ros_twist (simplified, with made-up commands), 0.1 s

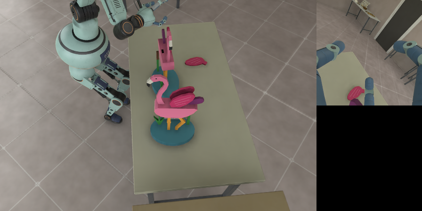R 407 -18 421, 42 90 -10, 91 -42 5, 91, tips 0 -54 146, 46 27 147, -46 27 146. Base. Camera 695 -1052 1201, -16 52 -84, 96 27 -1

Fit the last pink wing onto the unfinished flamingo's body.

twist: {linear: {x: 0.088, y: 0.206, z: -0.012}, angular: {x: -0.21, y: 0.28, z: 0.49}}
gripper: {position: 0.092}
thumb: {thumb_x: 0.000, thumb_y: 0.000, thumb_z: 0.000}
index: {index_x: 0.000, index_y: 0.000, index_z: 0.000}
middle: {middle_x: 0.000, middle_y: 0.000, middle_z: 0.000}
cmd_vel: {linear: {x: 0.000, y: 0.000}, angular: {z: 0.00}}
